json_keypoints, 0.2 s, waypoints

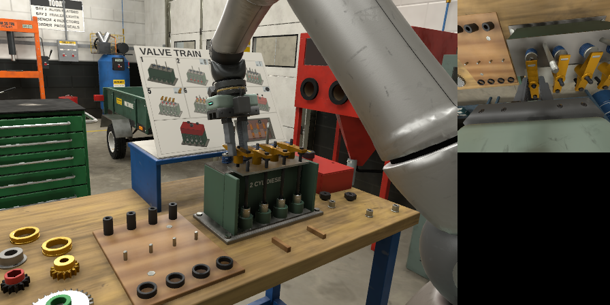R 541 -65 176, -26 -1 -96, 1 -100 1, 21. Base. Camera -55 367 366, 80 -54 -26, -55 -83 4
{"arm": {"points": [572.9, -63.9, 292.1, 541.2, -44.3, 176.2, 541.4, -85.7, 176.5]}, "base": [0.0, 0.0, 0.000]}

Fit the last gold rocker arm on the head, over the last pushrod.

{"arm": {"points": [572.8, -63.4, 283.3, 541.3, -54.3, 167.5, 541.4, -74.7, 167.6]}, "base": [0.0, -0.1, 0.000]}
